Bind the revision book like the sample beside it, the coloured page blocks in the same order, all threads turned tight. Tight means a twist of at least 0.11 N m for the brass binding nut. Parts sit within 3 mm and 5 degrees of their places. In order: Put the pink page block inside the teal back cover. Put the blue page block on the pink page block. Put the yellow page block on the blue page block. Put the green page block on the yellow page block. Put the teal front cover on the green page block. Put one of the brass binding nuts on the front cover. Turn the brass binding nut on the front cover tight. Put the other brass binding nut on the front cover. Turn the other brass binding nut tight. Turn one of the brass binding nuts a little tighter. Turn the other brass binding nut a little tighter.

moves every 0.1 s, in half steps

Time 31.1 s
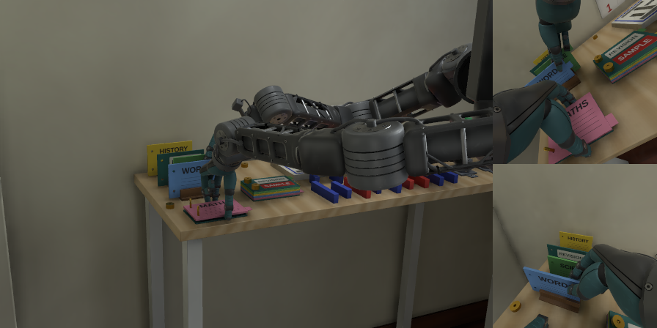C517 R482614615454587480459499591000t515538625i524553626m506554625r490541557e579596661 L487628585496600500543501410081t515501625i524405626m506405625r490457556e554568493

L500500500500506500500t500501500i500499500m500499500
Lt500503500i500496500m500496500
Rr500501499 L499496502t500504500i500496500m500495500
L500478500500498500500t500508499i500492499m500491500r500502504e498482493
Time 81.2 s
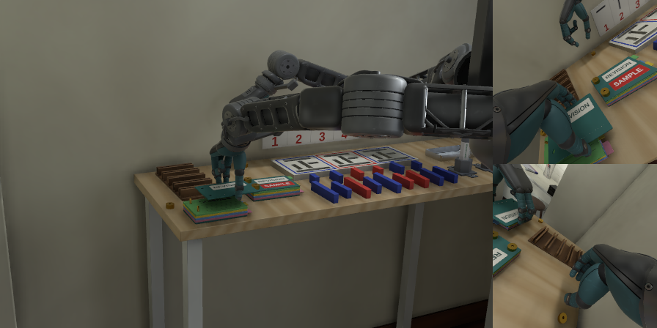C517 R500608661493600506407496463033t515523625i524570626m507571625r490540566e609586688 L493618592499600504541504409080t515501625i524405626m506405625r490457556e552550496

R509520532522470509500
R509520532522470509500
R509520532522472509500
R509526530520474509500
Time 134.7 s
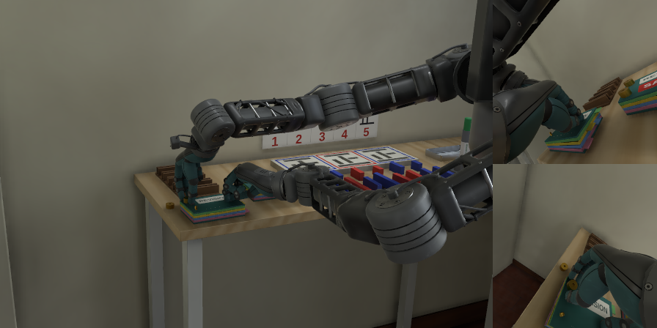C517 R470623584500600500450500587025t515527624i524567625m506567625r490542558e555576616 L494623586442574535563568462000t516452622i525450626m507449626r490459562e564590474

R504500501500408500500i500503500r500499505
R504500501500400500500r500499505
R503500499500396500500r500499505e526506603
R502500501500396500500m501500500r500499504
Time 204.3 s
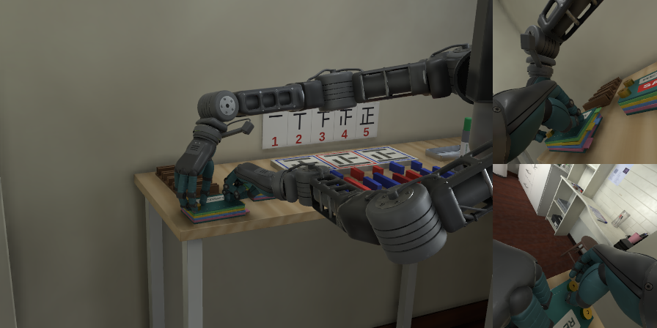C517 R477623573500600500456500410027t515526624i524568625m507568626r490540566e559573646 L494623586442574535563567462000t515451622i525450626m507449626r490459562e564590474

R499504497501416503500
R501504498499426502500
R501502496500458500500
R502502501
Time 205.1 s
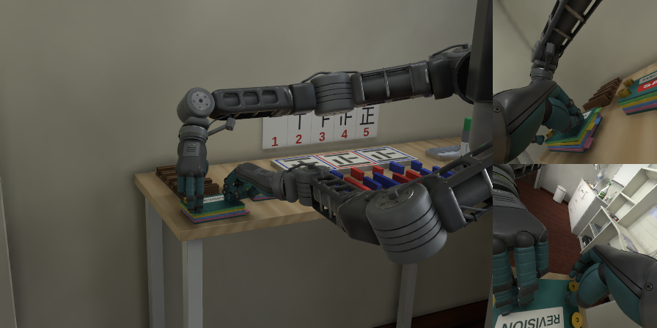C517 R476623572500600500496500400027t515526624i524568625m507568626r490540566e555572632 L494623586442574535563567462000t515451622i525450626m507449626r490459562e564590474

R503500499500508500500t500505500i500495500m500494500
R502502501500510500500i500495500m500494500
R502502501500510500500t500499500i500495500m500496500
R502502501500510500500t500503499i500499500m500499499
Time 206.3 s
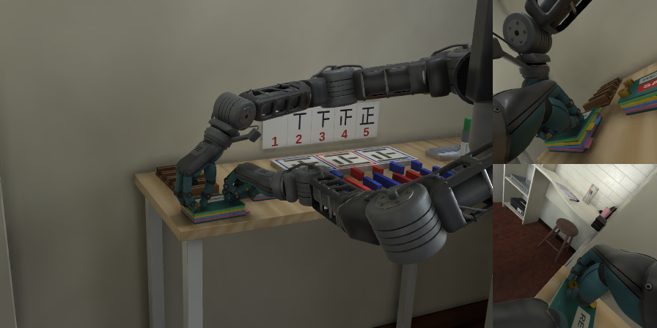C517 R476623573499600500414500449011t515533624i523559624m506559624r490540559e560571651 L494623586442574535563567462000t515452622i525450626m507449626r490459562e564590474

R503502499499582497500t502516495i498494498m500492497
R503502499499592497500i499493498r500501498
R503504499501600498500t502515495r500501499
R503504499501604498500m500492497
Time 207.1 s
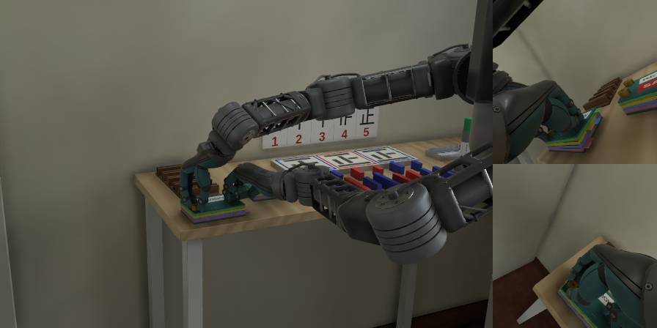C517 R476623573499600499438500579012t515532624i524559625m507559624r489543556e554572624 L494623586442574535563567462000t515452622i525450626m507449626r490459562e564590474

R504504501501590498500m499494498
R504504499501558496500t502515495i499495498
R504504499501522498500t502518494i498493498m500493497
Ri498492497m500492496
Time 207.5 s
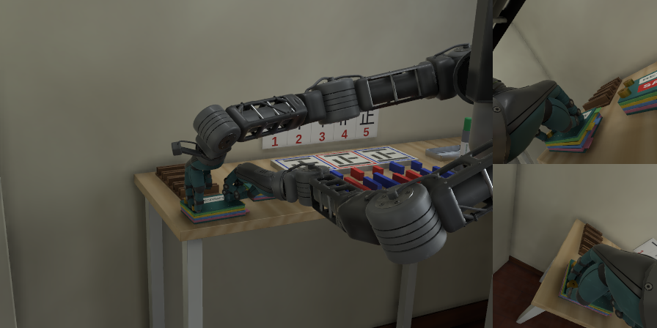C517 R476623573499600500469500595011t516533624i523560625m506559624r489543556e554571608 L494623586442574535563567462000t515452622i525450626m507449626r490459562e564590474

hold
R504504501501500498500t500514496i499493498m500494498
R504502501501496498500t500505498i500497499m500498499
R504502501501492498500t500499500i500501500m500501500
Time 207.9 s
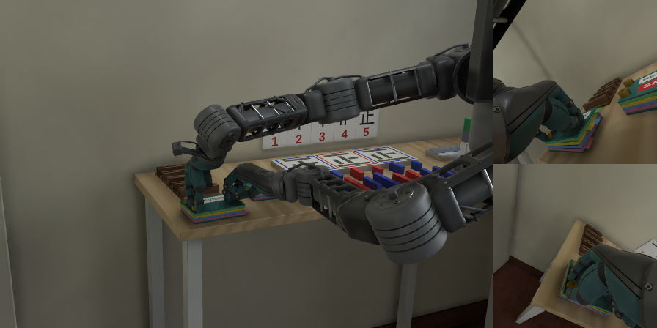C517 R476623573500600500467500594012t517532624i524560625m506558624r489543556e554571608 L494623586442574535563567462000t515451622i525450626m507449626r490459562e564590474

R504502501500492500500t500497500i500503500m500503500
R504500499500488500500t499496500i500505500m500506500
R503498499500456500500
R500498500500420500500t500498500e500504599
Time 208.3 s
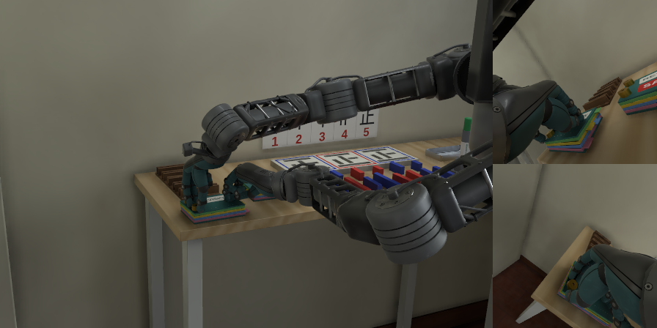C517 R476623573500600500445500584022t516528624i524565625m506564624r489543556e554572615 L494623586442574535563567462000t515451622i525450626m507449626r490459562e564590474

R501500503500402500500t500498500i500501501m500503501r500498504
R502500501499398502500t499498501i500502501m500503501r501499505e513498609
R503500497499398502500r501499505
R503498499500398500500t499499500r500499506
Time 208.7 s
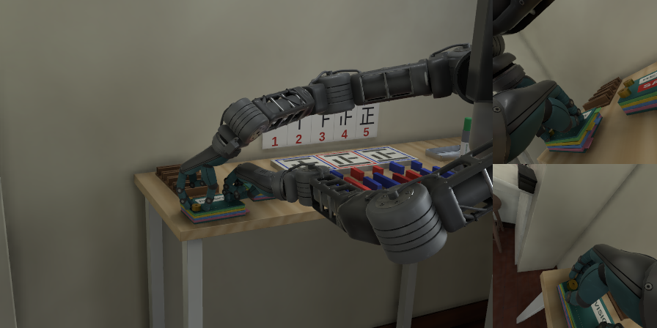C517 R476623573500600501403500523026t515526625i524567625m506567625r490541561e556572637 L494623586442574535563568462000t515451622i525450626m507449626r490459562e564590474

R503498499500398500500i500501500r500499505e522492574
R501498498497398501500m500501500
R498496499497406501500r500500502e512486540
R498498499497416501500
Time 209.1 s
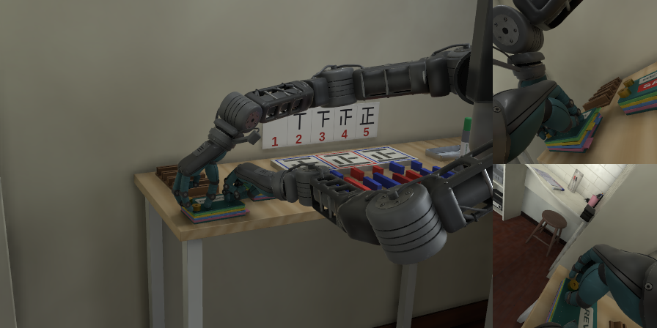C517 R477623573500600501412500453027t515526624i524568625m506568625r490540566e560570650 L494623586442574535563568462000t515451622i525450626m507449626r490459562e564590474

R498496499497422501500
R500500500499424502500
R500500500499424502500
R501502498500422500500
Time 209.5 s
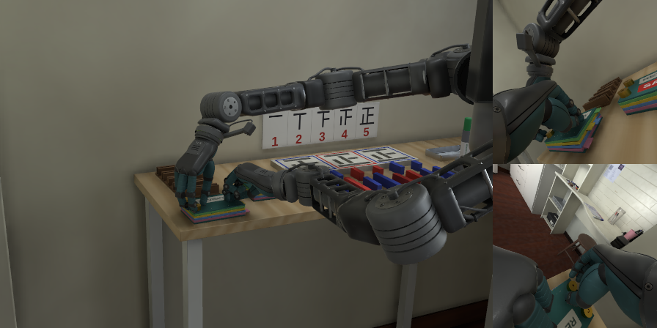C517 R476623573500600500451500413027t515526624i524568625m506568625r490540566e560572648 L494623586442574535563567462000t515451622i525450626m507449626r490459562e564590474

R501504498502418501500
R501504496499426502500
R501502496499456502500
hold
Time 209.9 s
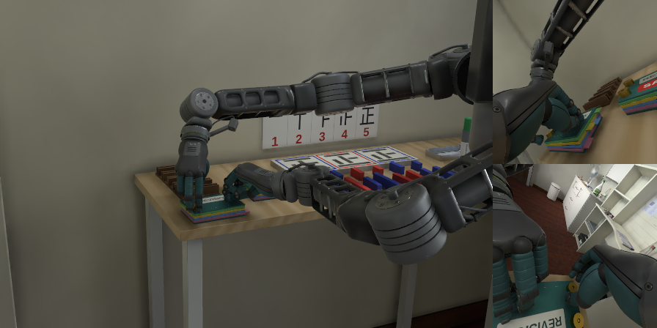C517 R476623572500600499491499400027t515526624i524568625m506568625r490540566e556573635 L494623586442574535563567462000t515451622i525450626m507449626r490459562e564590474

hold
hold
R502502501500504500500t500504500i500495500m500496500
R502502501500508500500e502496513
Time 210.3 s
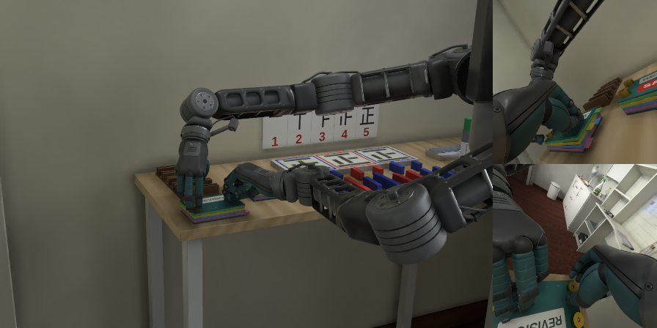C517 R476623572500600500489500401023t515528624i524565626m506566625r490540566e556572635 L494623586442574535563567462000t515451622i525450626m507449626r490459562e564590474

R504502501500510500500t500504500i500494500m500496500
R502502501500510500500t500504500i500496500m500496500
R502502501500508500500t500504500m500496500
R503502499500514500500t500499500m500501500
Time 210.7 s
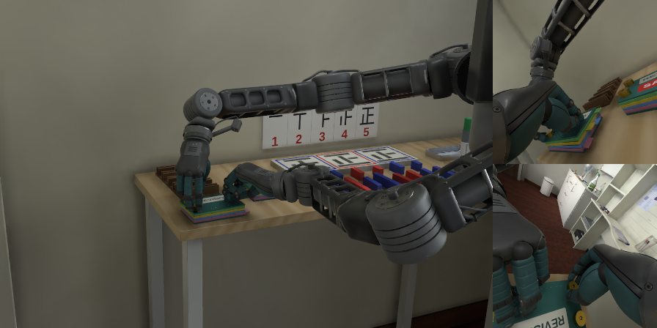C517 R477623573500600500483500401016t515530624i524561626m506562625r490540566e556572638 L494623586442574535563567462000t515451622i525450626m507449626r490459562e564590474

R502502501501540498500t500505498i499497499m500499499r500500499
R502502501499566497500t501513496i499494498m500496498r500500497
R502500501498578499500t502520493i498490496m500491496
R503500499498578499500t503519493r500500497
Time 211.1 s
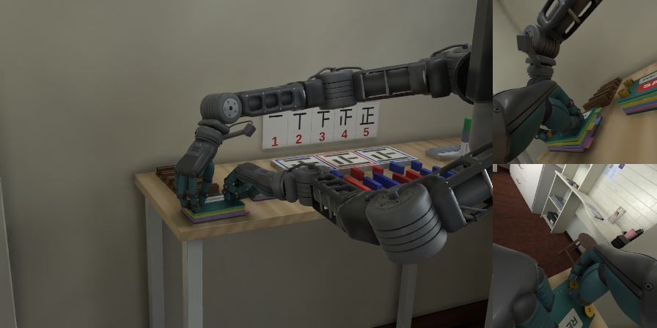C517 R477624573500600501439500421011t514534623i523558625m506560624r490540563e560572648 L494623586442574535563567462000t515451622i525450626m507449626r490459562e564590474

R503500499498576499500t503519493i498489496m500491496r500500497
R503500499499578497500
R503500499499582497500t504518494r500500497
R503502499499586497500t504517494
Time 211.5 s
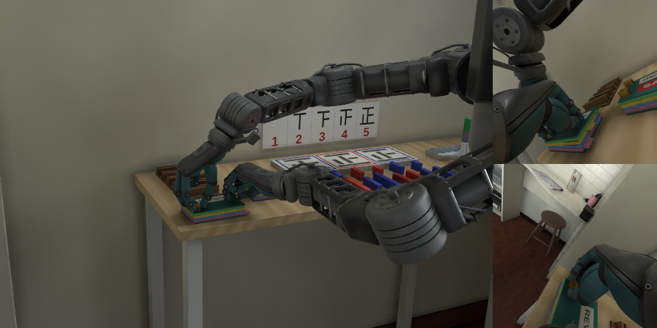C517 R476624573500600500405500468011t514534623i524558625m506561624r490540560e560570650 L494623586442574535563567462000t515452622i525450626m507449626r490459562e564590474

R502502501501594498500i498490497m499491497r500501497
R503502499501600498500t503515495i498491497m499492497
R502504501501604498500t503514496r500501498
R502504501501606498500t503513496i498492497m500494497r500501498
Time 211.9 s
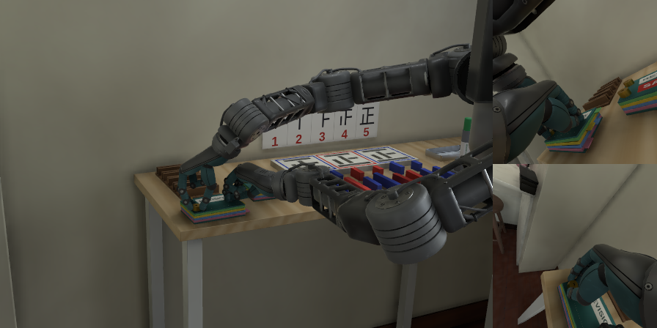C517 R476623573499600499405500531011t515534623i524559625m506560624r490541557e556571638 L494623586442574535563567462000t515451622i525450626m507449626r490459562e564590474

R504504501501606496500t502512496m500495498e482502393
R504504501501600498500t502508498i499495498m500498499r500501499
R504504501501592498500t502510497i499494498m500496499
R506506502501584498500t502511497i499493498r500501500e499478392
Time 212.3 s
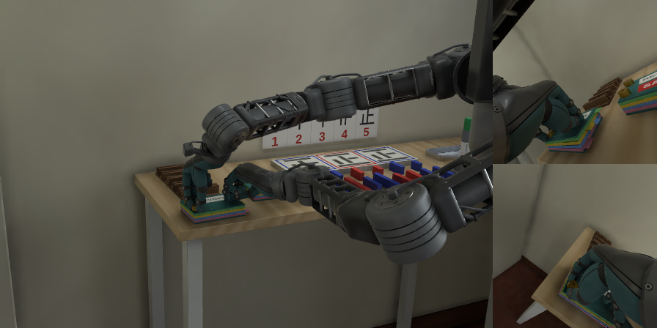C517 R476623573499600500458500591011t515533624i524558625m506560624r490543556e553571616 L494623586442574535563567462000t515452622i525450626m507449626r490459562e564590474

R506504502501556498500t502512496m500496498
Ri498494498
Rt502511497
hold
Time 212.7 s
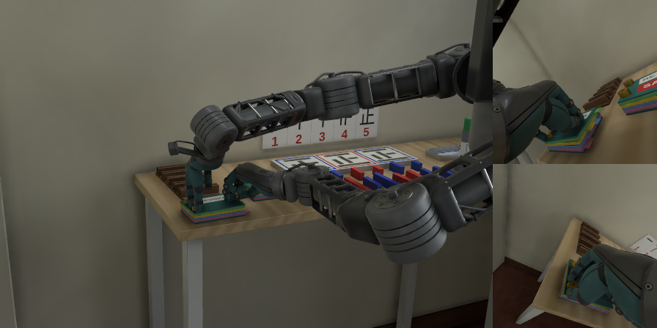C517 R476623573499600500474500597011t515533624i524558625m506559624r490543556e553568606 L494623586442574535563567462000t516452622i525450626m507449626r490459562e564590474

Rt501510497i499495498m500497499
R504504501501496498500t500504499i500498500m500499500
R506502502501492498500t500499500i500501500m500501500
R504500501498490499500t500497500i500503500m500503500
R504500501498488499500t500496500i500504500m500505500
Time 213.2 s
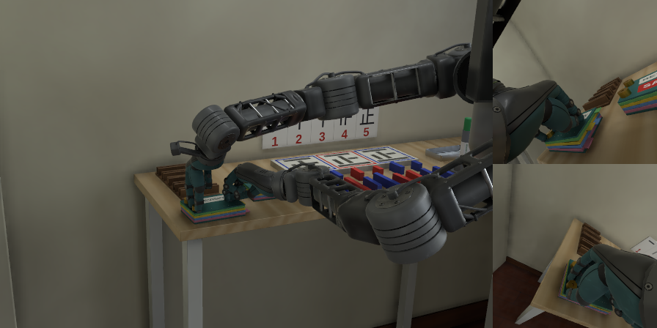C517 R476623573500600500471500596015t516531624i524561625m506561624r490543556e553568608 L494623586442574535563567462000t515452622i525450626m507449626r490459562e564590474

R502500501500462500500t500494500i500508500m500505501r500498504
R501500498500428500500t500496500m500504501r500499505e496498591
R502502501500408500500m500503501r500499505
R504500501500402500500i500501500r500499505
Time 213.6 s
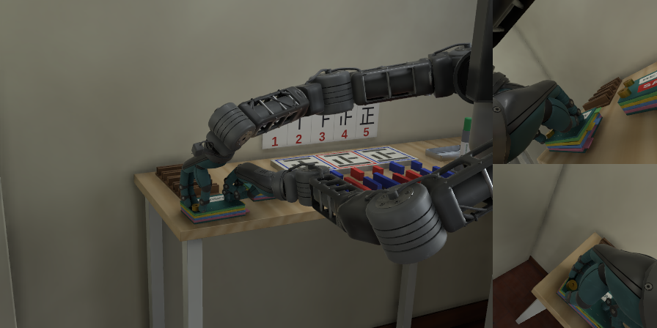C517 R476623573500600500432500573026t515526624i524568625m506566625r490542561e553568624 L494623586442574535563568462000t515452622i525450626m507449626r490459562e564590474

R504500499500400500500r500499505e514492601
R503498499500402500500r500499504
R501498498499402502500
R501500498497402501500
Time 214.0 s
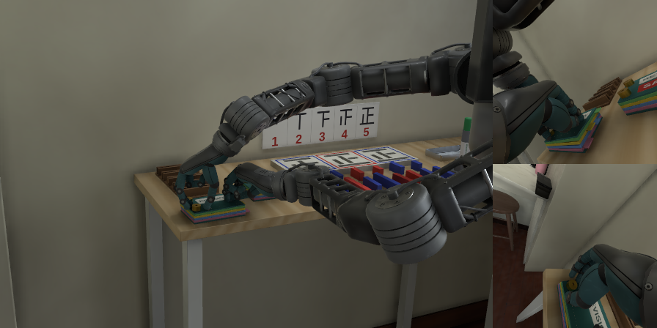C517 R477623573500600501400500509027t515526624i524568625m506567625r490540566e557568643 L494623586442574535563567462000t515452622i525450626m507449626r490459562e564590474

R502498501497406501500e519496552
R500496500497414501500e510488533
R498496499499422502500
R498498499499426502500
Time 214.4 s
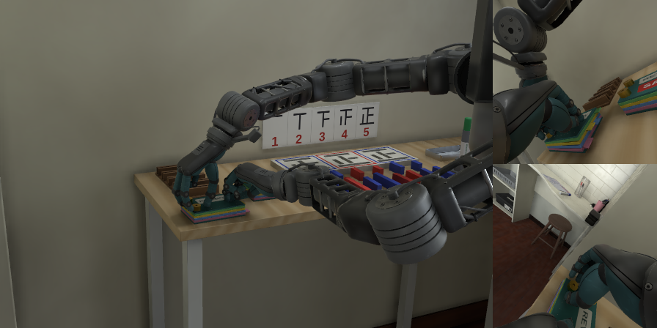C517 R477623573500600501416500446027t515526624i524568625m506567625r490540566e560567651 L494623586442574535563568462000t515452622i525450626m507449626r490459562e564590474

R500500500499426502500
R501500498500426500500
R501504498500424500500
R501506498499426502500e483508448
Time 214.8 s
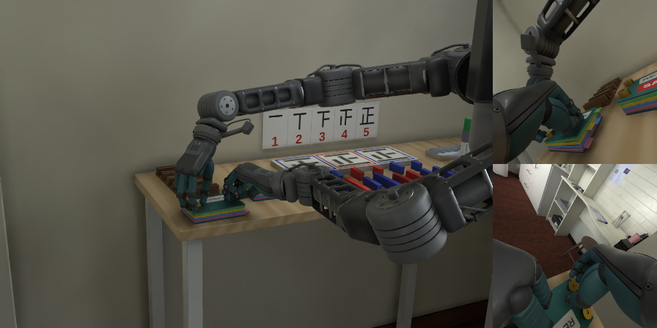C517 R477623573500600500456500410027t515526624i524568625m506567625r490540566e558570646 L494623586442574535563567462000t515451622i525450626m507449626r490459562e564590474

R503504499499452502500
R503500499
hold
hold
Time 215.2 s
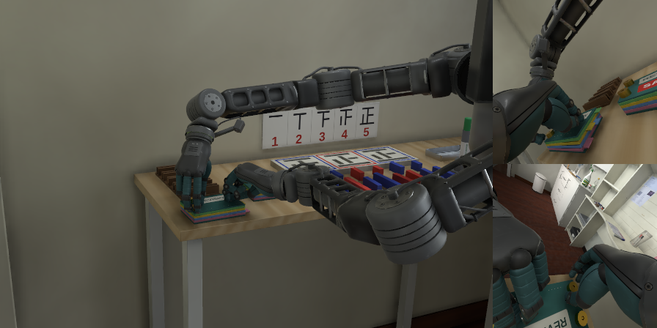C517 R477623572500600500476500403027t516526624i524568625m506567625r490540566e557570641 L494623586442574535563567462000t515451622i525450626m507449626r490459562e564590474

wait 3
R499502502
hold
hold
Rt499500501
hold
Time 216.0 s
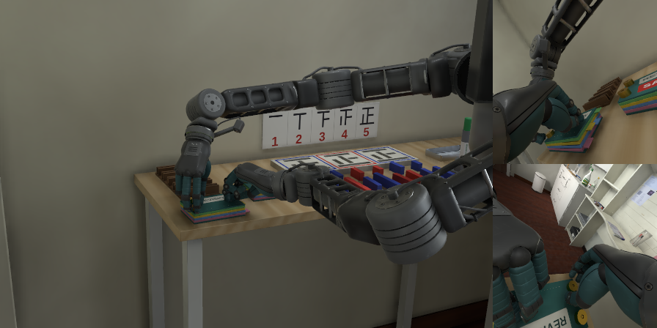C517 R476624573500600500476500403027t516526624i524568625m506567625r490540566e557570641 L494623586442574535563567462000t515451622i525450626m507449626r490459562e564590474

R503500499500502500500t499504500i500495500m501495500
R503502499500506500500t499506500
R503502499500508500500i499495500m500495500
R503502499500510500500t500505500i499496500m500497500
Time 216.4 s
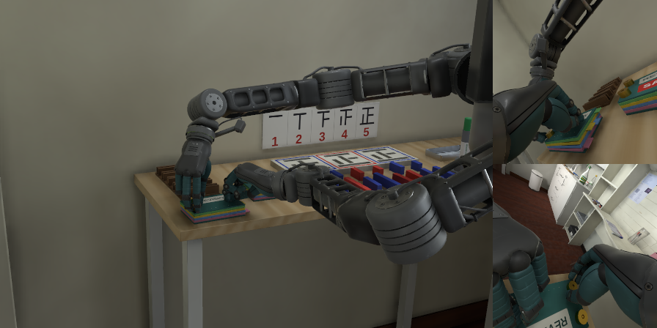C517 R476623573500600500473500404018t515530625i524563625m507562625r490540566e557570642 L494623586442574535563567462000t515452622i525450626m507449626r490459562e564590474

R503502499500510500500t501506498i499497499m500497499
R503502499500508500500t502513496i499494498m500494497r500500497
R503502499498522499500t502518493i499492497m499491496
R503500499499550497500t502518494r500500497
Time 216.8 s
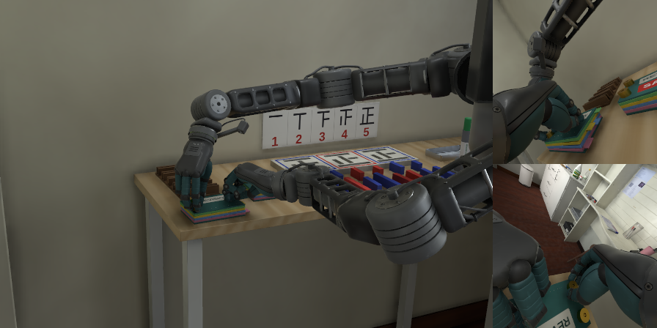C517 R476624573500600500462500407012t514533624i523559624m506560625r490540564e558570645 L494623586442574535563567462000t515452622i525450626m507449626r490459562e564590474

R503500499499568497500t503520493i499493498m499490496r500500497
R503500499500572500500i499492497m500490496
R503500499500572500500r500500497
R503500499498574499500t503517494r500501497
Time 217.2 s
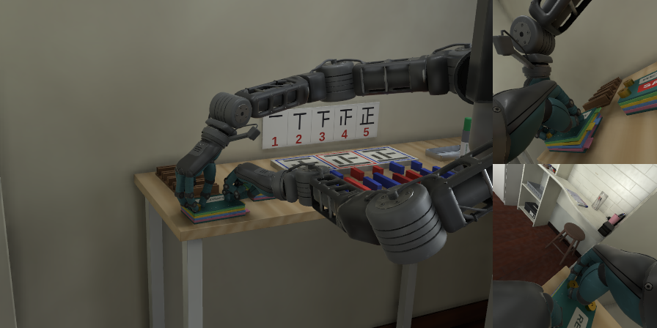C517 R477624573500600501421500438011t514534624i524559624m506560625r490540560e560566651 L494623586442574535563567462000t515452622i525450626m507449626r490459562e564590474

R503502499499580497500t503515495i498494498m499491496
R503502499499584497500t503513496m499492497r500501497
R503502499501590498500i499495499r500501498
R502504501501596498500t503512496
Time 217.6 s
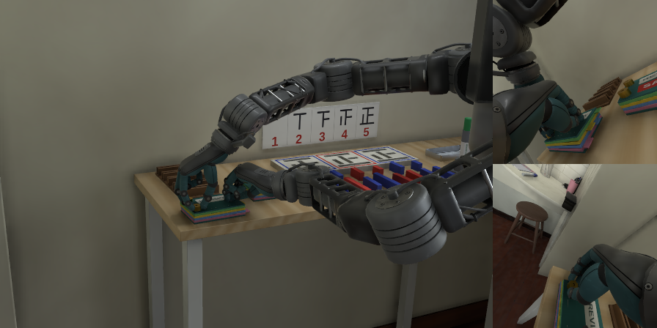C517 R476623573500600500400500495011t514534624i523559625m506560625r490542557e558566646 L494623586442574535563567462000t515452622i525450626m507449626r490459562e564590474

R502504501501598498500t502511497i499494498m500493497r500501499
R502504501501598498500t502510497i499495498m500494498
R502504501501600498500t502509497m500495498e483506402
R504504501501600498500t502509498i499496499
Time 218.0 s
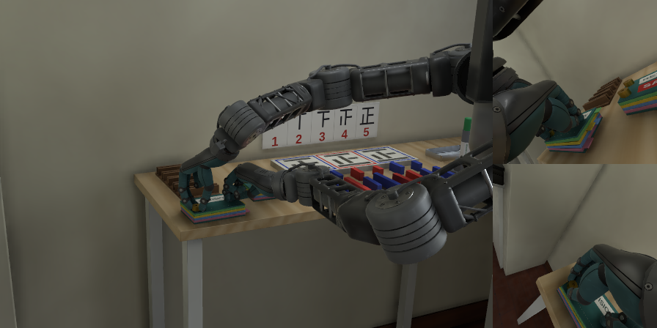C517 R476623573499600499422500563011t514533624i524559624m506559625r490543556e553568629 L494623586442574535563567462000t515451622i525450626m507449626r490459562e564590474

R503504503501594498500t502509498i499497499m501496498
R503504503501586498500i499496499e501494393
R504504501501564498500t502507498i499498499m500498499
R504504501501530498500
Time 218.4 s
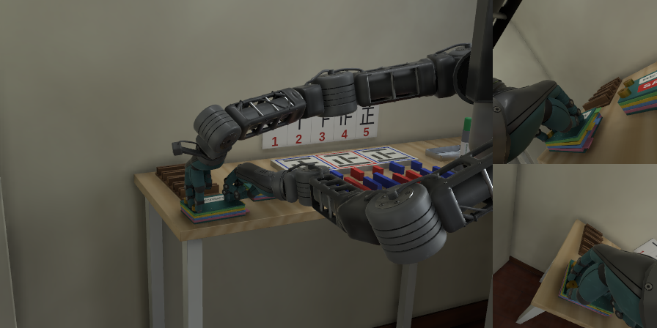C517 R476623573499600500468500595012t514532624i524559625m507559625r490543556e553567607 L494623586442574535563567462000t515451622i525450626m507449626r490459562e564590474

Rt501507498
Rt501509497i499496499m500497499
Rt501512496i499494498m500495498
Rt501506498i499497499m500498499
R504502501500494500500t500500501i500501500m500501500
